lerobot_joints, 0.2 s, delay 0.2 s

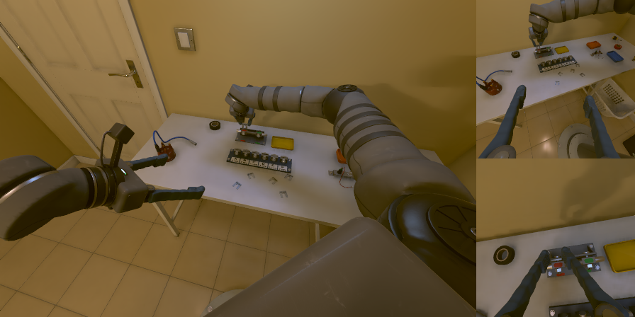R joints 83 43 -98 75 -151 82 -118, 726 -415 95, 44 -38 -82, -66 -75 -1, 26. L joints 80 42 -76 141 -137 69 14, 395 -39 275, 33 -70 -64, -93 -35 -9, 124. Camera 90 -38 626, 60 -32 -73, -47 -88 0
{"right_j1.pos": 83.2, "right_j2.pos": 42.9, "right_j3.pos": -98.1, "right_j4.pos": 74.8, "right_j5.pos": -151.4, "right_j6.pos": 82.0, "right_j7.pos": -118.2, "right_grip.pos": 21, "left_j1.pos": 80.1, "left_j2.pos": 41.8, "left_j3.pos": -75.8, "left_j4.pos": 140.9, "left_j5.pos": -137.4, "left_j6.pos": 69.2, "left_j7.pos": 13.6, "left_grip.pos": 100}

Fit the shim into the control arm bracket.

{"right_j1.pos": 82.3, "right_j2.pos": 42.8, "right_j3.pos": -98.0, "right_j4.pos": 74.5, "right_j5.pos": -151.6, "right_j6.pos": 81.1, "right_j7.pos": -117.5, "right_grip.pos": 0, "left_j1.pos": 80.1, "left_j2.pos": 41.8, "left_j3.pos": -75.8, "left_j4.pos": 140.9, "left_j5.pos": -137.4, "left_j6.pos": 69.2, "left_j7.pos": 13.6, "left_grip.pos": 100}
